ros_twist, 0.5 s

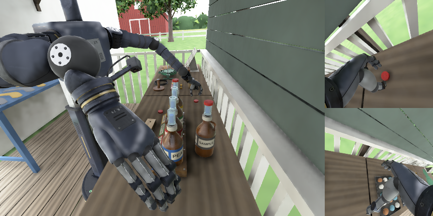R 631 -440 347, 0 0 -100, 95 -30 0, 96, tips 15 -26 115, 21 120 115, 4 120 116, -13 121 113, -28 116 93. L 535 537 75, 1 -1 -100, -82 -57 0, 48, tips 15 -15 124, 24 -78 126, 6 -79 125, -10 -40 66, -22 -39 59. Base. Camera 752 -597 583, -37 80 -48, 92 39 -6

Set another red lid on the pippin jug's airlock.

right_twist: {linear: {x: 0.000, y: 0.000, z: 0.000}, angular: {x: 0.00, y: 0.00, z: 0.00}}
right_gripper: {position: 0.096}
right_thumb: {thumb_x: 0.000, thumb_y: 0.000, thumb_z: 0.000}
right_index: {index_x: 0.000, index_y: 0.000, index_z: 0.000}
right_middle: {middle_x: 0.000, middle_y: 0.000, middle_z: 0.000}
right_ring: {ring_x: 0.000, ring_y: 0.000, ring_z: 0.000}
right_little: {little_x: 0.000, little_y: 0.000, little_z: 0.000}
left_twist: {linear: {x: 0.003, y: 0.026, z: -0.042}, angular: {x: 0.00, y: 0.01, z: 0.18}}
left_gripper: {position: 0.048}
left_thumb: {thumb_x: 0.000, thumb_y: 0.000, thumb_z: 0.000}
left_index: {index_x: 0.000, index_y: 0.000, index_z: 0.000}
left_middle: {middle_x: 0.000, middle_y: 0.000, middle_z: 0.000}
left_ring: {ring_x: 0.000, ring_y: 0.000, ring_z: 0.000}
left_little: {little_x: 0.000, little_y: 0.000, little_z: 0.000}
cmd_vel: {linear: {x: 0.000, y: 0.000}, angular: {z: 0.000}}
